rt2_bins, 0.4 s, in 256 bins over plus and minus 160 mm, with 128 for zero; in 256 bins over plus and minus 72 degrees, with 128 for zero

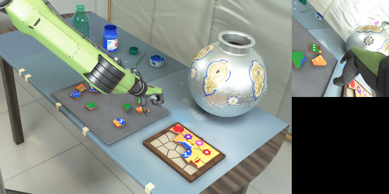R 330 -580 66, 1 -24 -97, 82 -56 15, 38, tips 15 11 124, 15 83 125, 6 43 74, -10 40 66. Base. Camera -813 -670 932, 81 9 -58, 16 -98 8

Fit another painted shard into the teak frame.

0 168 169 118 135 133 94 155 128 128 128 128 128 128 128 128 128 128 128 128 128 128 128
